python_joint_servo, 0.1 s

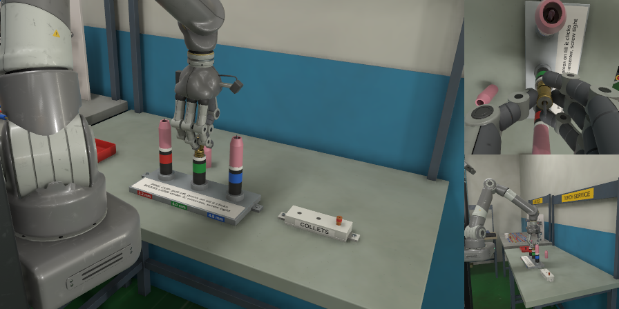R joints -65 21 -58 118 6 62 145, 494 112 150, 0 0 -100, -98 -21 0, 15, tips 0 -16 175, 30 10 174, 0 22 181, -30 9 174. Torso joints 716. Camera -243 -601 570, 70 58 -41, 65 -76 3
arm.servo_j([-1.128, 0.373, -1.012, 2.053, 0.102, 1.084, 2.537])
arm.gripper.move(0.015)
arm.move_thumb(0.000, -0.016, 0.175)
arm.move_index(0.030, 0.010, 0.174)
arm.move_middle(0.000, 0.022, 0.181)
arm.move_ring(-0.030, 0.009, 0.174)
torso.move(0.716)

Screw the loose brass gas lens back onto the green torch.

arm.servo_j([-1.132, 0.363, -1.010, 2.065, 0.096, 1.074, 2.524])
arm.gripper.move(0.016)
arm.move_thumb(0.000, -0.018, 0.175)
arm.move_index(0.030, 0.011, 0.174)
arm.move_middle(0.000, 0.024, 0.181)
arm.move_ring(-0.030, 0.009, 0.175)
